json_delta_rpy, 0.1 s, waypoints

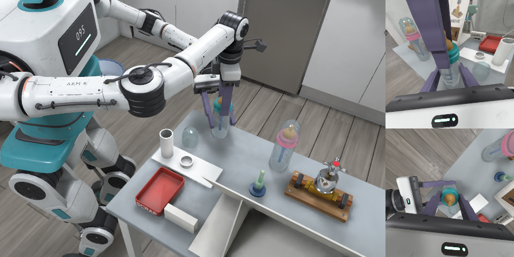R 521 62 131, 0 0 -100, 19 -98 0, 55. L 524 52 63, 33 -83 -44, -93 -36 0, 57. Base. Camera 513 -672 773, -8 69 -72, 99 14 2

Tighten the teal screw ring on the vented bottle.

{"right": {"position": {"x": -1.0, "y": -0.7, "z": 0.4}, "rotation": {"roll": -0.7, "pitch": 0.0, "yaw": -25.5}, "grip": 0.40}, "left": {"position": {"x": 0.9, "y": 2.2, "z": 0.2}, "rotation": {"roll": -0.1, "pitch": -0.3, "yaw": 0.7}, "grip": 0.41}, "base": {"forward": -0.5, "left": 0.0, "turn_left": 0.0}}
